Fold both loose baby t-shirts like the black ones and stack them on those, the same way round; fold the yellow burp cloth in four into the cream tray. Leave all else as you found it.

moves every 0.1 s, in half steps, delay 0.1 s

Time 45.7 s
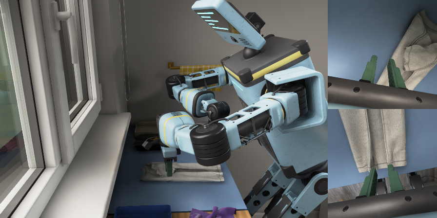C518 R551650540500600496500504600024e512585608 L500650514500600508487492599024e528586439

hold
R500502500500500500500
hold
R500498500 L500498500
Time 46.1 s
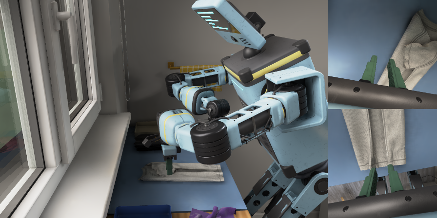C518 R551649540500600495500505600024e511584608 L500649514500600508489492599024e528585439

R498488501e507518508 L498484501501500502500e506504500
R498470501501500502500e518528514 L496466500e513498501
R497456499e525518516 L496452500501500502500e517482504
R497450499499500503500e529506515 L498448501e515472507
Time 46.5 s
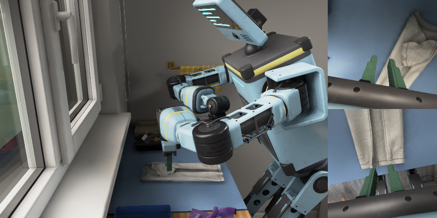C518 R551643540499600495500505600024e515588610 L499642514499600509489491599024e531584439

R500454500e533506513 L503454501e515472507
R503466501e537510514 L503468501e516474509
R504484500501500497500e539522513 L503488501499500498500e516486509
R504500500500500496500e529532508 L504504500e509504507
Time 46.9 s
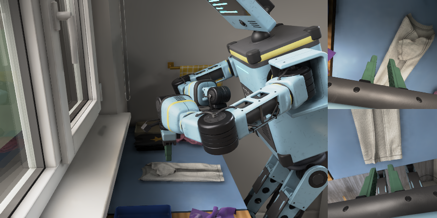C518 R551635540499600495500505600024e523590613 L499634514499600509489491599024e534578441

Re511524502
hold
L497494499
hold
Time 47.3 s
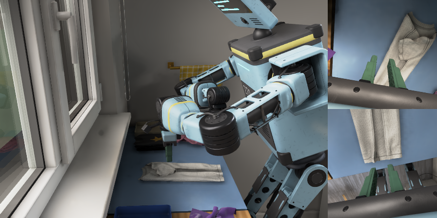C518 R551635540500600495500505600024e524593614 L500635514500600508489492599024e535579441

R501500502500498500503 L504500500500496500503
R500502506499490503500 L513502499501490497500
R500504511497482503500 L523504500503484497503
R501508515496476501500 L534506500505478496500
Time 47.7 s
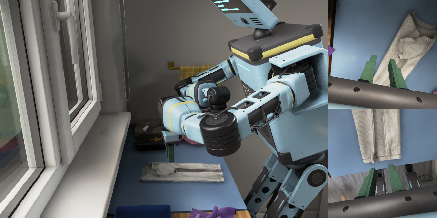C518 R551636541500600494493506600027e524593616 L503636514500600509481491598028e536580440

R502510516494470502503 L541510501507474495500
R502510516495468504500 L543510501507472495500
R502510516495470504500 L543510501507472495504
R501512515495470504500 L540512500507472495500
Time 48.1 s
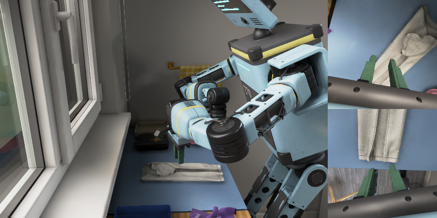C518 R552638545499599490470509595030e524592622 L512638514501599514461487591032e540583435

R501512515495468504504 L540512500507472495500
R501512515495468504500 L539512500507472495500
R501512513495470504500 L539512500507472495505
R500514511494470502500 L537514501507470495500
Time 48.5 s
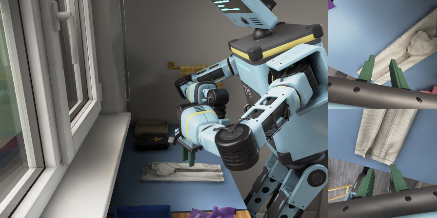C518 R552641548499599486448512584034e525591628 L521641514501598520442484580037e546587431

R499514509494470502504 L537514501507472495500
R500514506497470503500 L537514501507472495500
R502514506498468505500e497486510 L536512504506472493500
R500514504498468505500 L536512504503472492500
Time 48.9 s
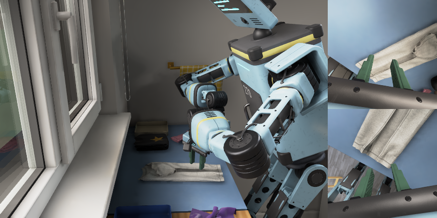C518 R552644549500598482429512569038e525589631 L529644515500597524425484564037e551590428

R498512505498470505500 L534512506502472493500
R498512505498470505500 L533514509502472493500
R499512503498468507500 L534514511502472493500
R499514503500470506500 L535512512502472493500
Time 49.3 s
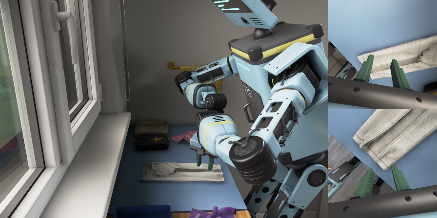C518 R552647550500598481414510550038e525587633 L536647516499597526412487546037e555595428

R499514503500470506500 L534514515501472491500
R499514503498468505500 L532516516501472491500
R497516503498468505500 L528518517502472493500
R499520503498470505500 L527520520502472493500
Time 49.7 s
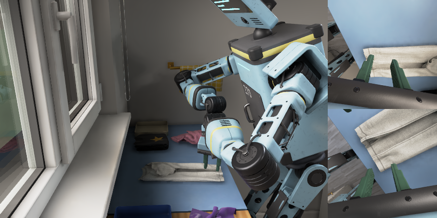C518 R551650551500598480404506528038e524586634 L543651520499596526404492526037e557600430

R498524501498470507500 L526524522503472492500
R498530501500470506500 L523528521502472493500e512526515
R499532498500476504500 L520532518502478493500e508524516
R500536496499488503500e501510491 L513536517501490497500
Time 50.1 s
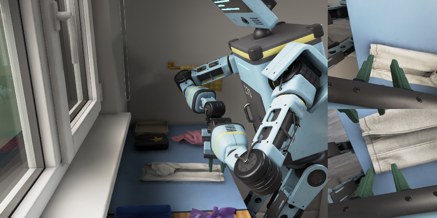C518 R551657551501598479400502507038e524586633 L548657525499596528400498506037e559606433

R500532494 L507530512
R499514496 L503514507500500500500
hold
hold
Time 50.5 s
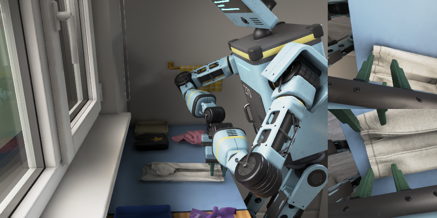C518 R551661550501598479400502505038e525588632 L549661526499596528400498505037e560609435

hold
R500506500 L499506498
R500514500 L497514499
R500518500502500499500 L497516499
R500516500 L498514501
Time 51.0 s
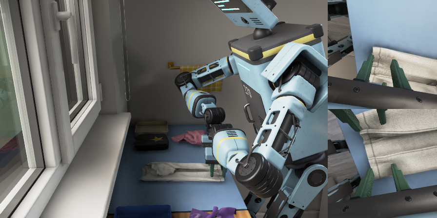C518 R551663550501598479400502505038e525589632 L549663526499596528400498505037e561609435

L498510501
R500502500
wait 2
R500502500 L500500500
R500504500 L500504500
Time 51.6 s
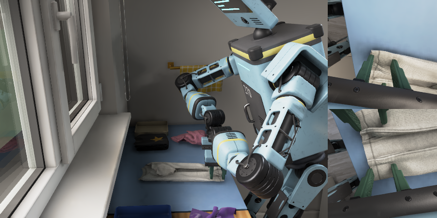C518 R551664550501598479400502505038e525590631 L549664526499596528400498505037e561610435

R500506500 L500506500
L500508500
L500508500
R500506500
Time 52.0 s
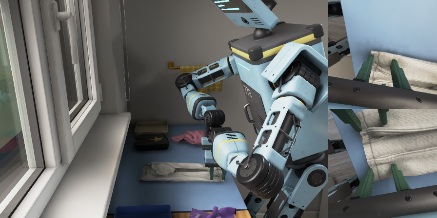C518 R551665550501598479400502505038e526590631 L549665526500596528400498505037e562610435

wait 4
R498506501500500500495 L497506499501500502496
R496506501
R494506500500500500494 L496506500498500501495
R494506500 L494508500
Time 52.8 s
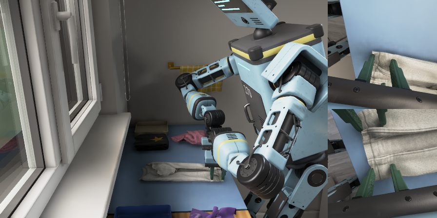C518 R551665550501598479400502505028e526590632 L549665526499596528400498506028e561610435

R494506500500500500496 L493506498500498500495
R492506501 L493506498
R492506501500500500494 L493506498498500501495
R492506501 L491506499
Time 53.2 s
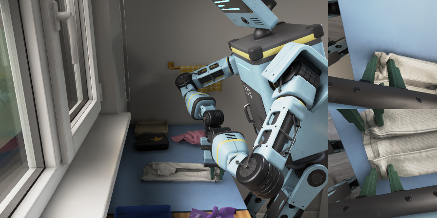C518 R550665550501598479400502505019e525590632 L548665526499596528400498505019e561610436

R494506502502502499495 L493508498500500500495
R493508503 L493506498
R494506500500500500495 L493506498498500501495
R493506503 L493508498
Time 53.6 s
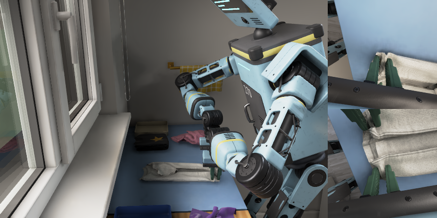C518 R549665550501598479400502505010e525589632 L547665526499596528400498505010e561609436

R494508502500500500497 L494506500500500500497
R494506500 L493506498
R492506501 L493508498
L493506498
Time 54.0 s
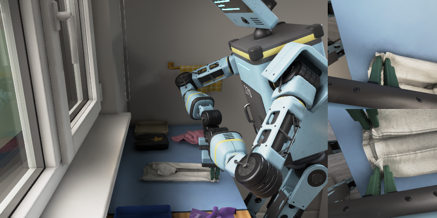C518 R548665550501598479400502505008e525589632 L546665526499596528400498506007e560609436

R494506502 L494506500
L496508500
R496508501
hold
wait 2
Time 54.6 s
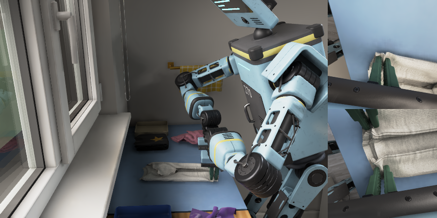C518 R547665550501598479400502505008e525589632 L545665527499596528400498506007e560609436

R496494501 L496492500
R493478503 L493476498
R487458501 L487458501497498499500
R483444500 L485446501
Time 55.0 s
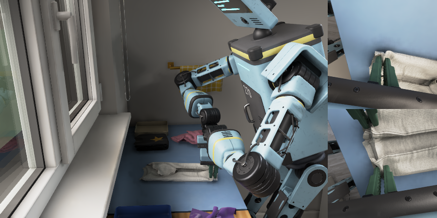C518 R546660551501598479400502506008e524586633 L544660526499596527400498505006e558608436

R477442500501500497500 L477444502
R468446501 L469446503499502498500
R461452504 L460450502
R456456504 L454456503
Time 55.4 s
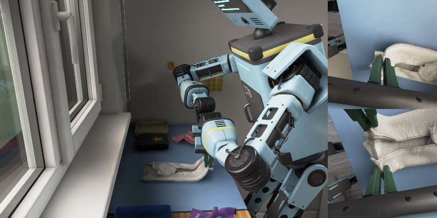C518 R539648551502598480400503505008e522577636 L537648527500596527400499505006e552603437

R450460504499500498500e494460511 L452462503
R446464504e495462510 L448464505499500498500
R444470504 L444470504
R444476504 L442476505
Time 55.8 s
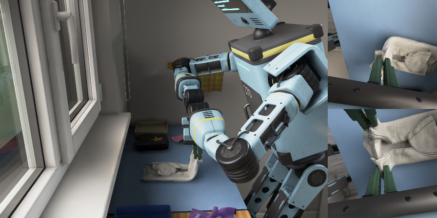C518 R527640552503598480400504505008e521569638 L525640528501596527400500505006e545598440

R440482506501500497500 L442482505501500497500
R438486506 L439484504
R438494505 L438492505
R438500505 L438500505
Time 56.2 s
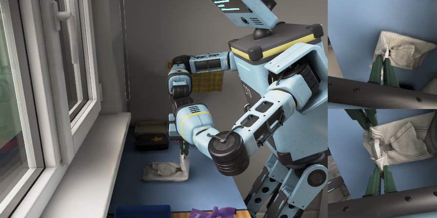C518 R514636553504598480400505505008e521567639 L512637529502596527400501505006e540595444

R438504505499500498500e497496493 L438504505
R438508505 L438506506499500498500
R438514505 L440514506
R442522505 L441522503
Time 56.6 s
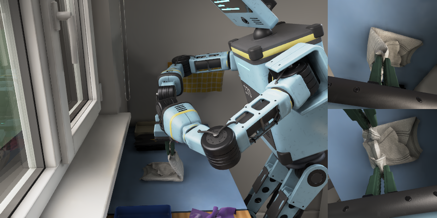C518 R500638554505598480400506505008e520568636 L498639530504596527400502505006e536594450

R445528506500500500500 L446528504
R448536505 L448534505500500500500
R454542503499500498500 L455542504
R460548502 L461548504500500500500
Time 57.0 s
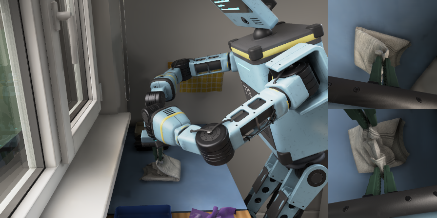C518 R488646555506598480400507505008e520573632 L487646530504596527400503505006e533594457

R469554503e498524473 L471554502499500498500
R477556502502500499500 L479556502
R487548501 L487548501500500500500
R496536500 L494536500
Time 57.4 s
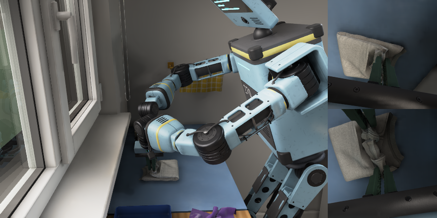C518 R483658555507598480400509505008e520578626 L482658531506596527400504505006e533597462

R498518501 L496518500
hold
L500500500
hold
hold
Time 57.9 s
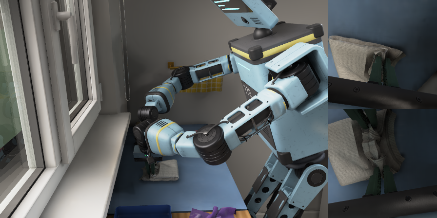C518 R483660555507598480400508505008e520580625 L481660531505596527400504505006e533598463

R500502500499500503500 L500500500501500502500
R498502501498500507513 L500502500503500507515
R494504502499500515500 L496504501501500515500
R487506501498502524506 L488504502500498522512
R475506501498502529500 L474504506500496528500
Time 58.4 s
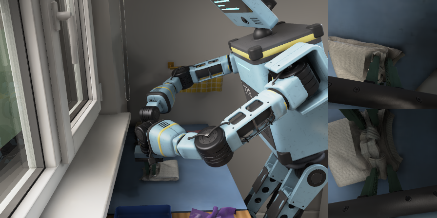C518 R482661555499598479400500505021e521579628 L481660531497596527400496505021e535599461

R461504504499502532500 L461504504501496532500
R455502504500504534500 L456502502500496534500
R458498501498504533500e498496505 L458500501499494532500
R477486500497502527500 L477488496502496527500
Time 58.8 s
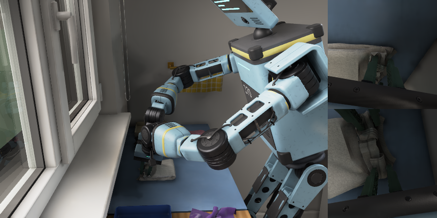C518 R474661556474594479403476508020e521579630 L472661531474593526404472502020e536601459

R496474501499502520503 L498474488502498521503
R511460502499502515500 L508460476499498515500
R520456501500502511504 L516456468500500511500
R523460500504502505500 L519458467498506505500
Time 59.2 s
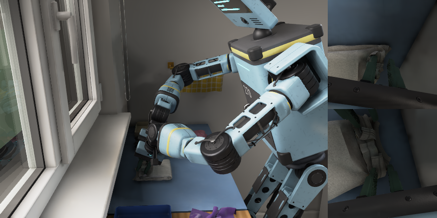C518 R474654556461589478408462510027e521576635 L472654528460588526409458500023e540600450

R527468498506500498504 L520464469495510498500
R531470497505500496500 L522468468496512495500
R535472497505500496504 L524470467496512495504
R540474493505500496500e495478498 L528472466495512493500
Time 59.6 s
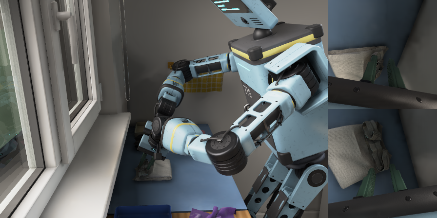C518 R480647556461590481408462509035e521572636 L477647520462589526409459508023e541595442

R544476492505502496504 L530472465495512493500
R550478490504502494500 L533474462496512495500
R555480488504500494504 L534476461496512495500
R560484488505500496500 L536480460496512495500
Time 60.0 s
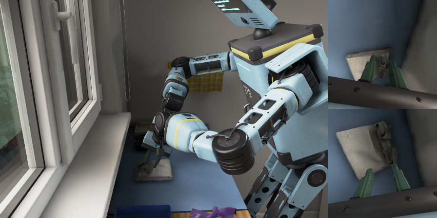C518 R490642554464592485407465508043e520569635 L484640513468591527409463518027e545590434

R560488488505500496500 L539484462496512495503
R551492489505500496500 L533488468496510495500
R538496492 L523492476499506496500
R519500495 L512496487499502498500
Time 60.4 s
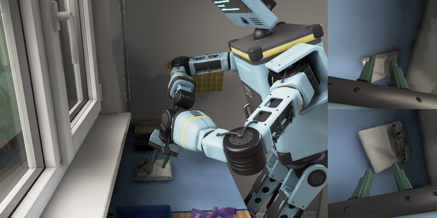C518 R502639551466593488406467507043e519569633 L491637505473593527410466526030e550586427

R506502498500500500503
hold
R500500500
hold
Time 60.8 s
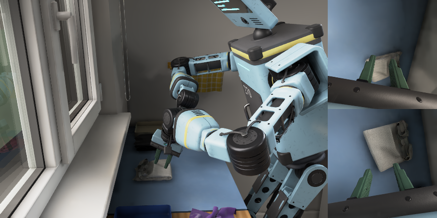C518 R504639551466593488406467507046e519569632 L492636504474593527409467527030e550586426

hold
Re503508501
Re509536507
Re517562511
Re523570509
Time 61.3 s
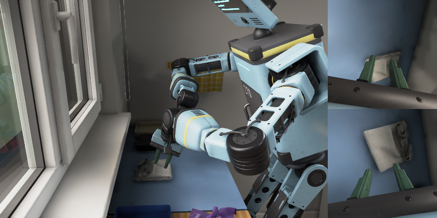C518 R504639551466593488406467507046e521576634 L492637504474593527409467527030e550586426

R500500500500500500500e524568506
Re526568501
Re529568498 L500502500
Re530564495
